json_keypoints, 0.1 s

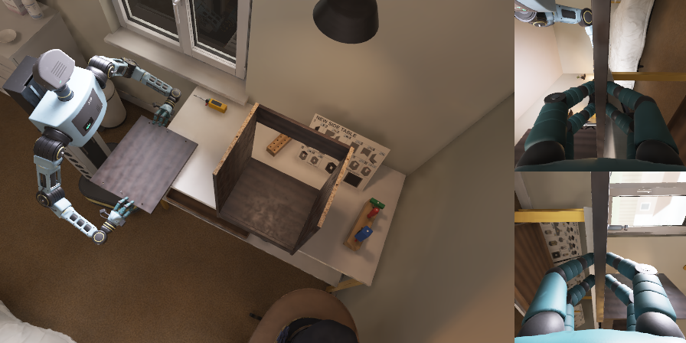R 370 -276 758, 25 97 0, 0 0 100, 7, tips 19 -12 130, 19 12 130, -19 11 131, -19 -12 131. L 319 194 758, -7 -100 0, 0 0 -100, 7, tips 19 12 130, 19 -11 131, -19 -11 131, -19 13 131. Base. Camera 1026 -656 2448, -4 41 -91, 96 28 8
{"right": {"points": [340.0, -392.3, 758.0, 370.2, -276.2, 744.1, 370.2, -276.2, 771.4], "thumb": [18.6, -11.8, 130.0], "index": [18.6, 11.8, 130.5], "middle": [-18.6, 11.3, 130.7], "ring": [-18.6, -12.2, 131.1]}, "left": {"points": [328.1, 313.8, 758.2, 319.3, 194.1, 744.4, 319.4, 194.1, 771.7], "thumb": [18.6, 12.2, 130.1], "index": [18.6, -11.3, 130.6], "middle": [-18.6, -11.0, 130.7], "ring": [-18.6, 12.5, 131.1]}, "base": [0.0, 0.0, 0.000]}

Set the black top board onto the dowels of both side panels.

{"right": {"points": [339.7, -393.0, 787.7, 369.8, -276.9, 777.6, 369.8, -276.9, 797.6], "thumb": [18.5, 24.7, 101.5], "index": [18.6, -36.0, 82.2], "middle": [-18.6, -36.3, 80.6], "ring": [-18.6, 37.5, 79.6]}, "left": {"points": [327.7, 314.4, 786.3, 318.3, 194.7, 776.4, 318.3, 194.7, 796.4], "thumb": [18.5, -23.9, 103.1], "index": [18.6, 36.0, 82.0], "middle": [-18.6, 37.0, 81.1], "ring": [-18.6, -36.9, 80.4]}}
